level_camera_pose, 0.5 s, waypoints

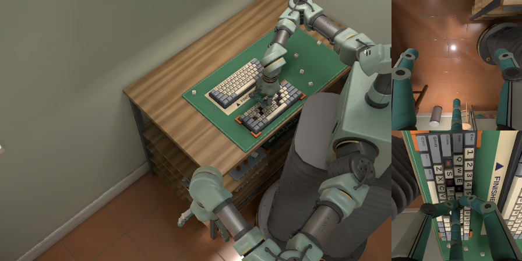R 242 1316 981, 1 100 0, -16 0 99, 7, tips 0 -6 145, 14 6 147, -13 6 147. L -5 1142 417, 0 100 0, 34 0 94, 142, tips 0 82 147, 71 -41 147, -71 -41 147. Base. Camera 1386, -3 84 54, 100 4 0
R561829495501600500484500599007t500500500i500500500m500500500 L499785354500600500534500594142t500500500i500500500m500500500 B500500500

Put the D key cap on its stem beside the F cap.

R558832486501600500433500575000t500502499i491498497m509498496
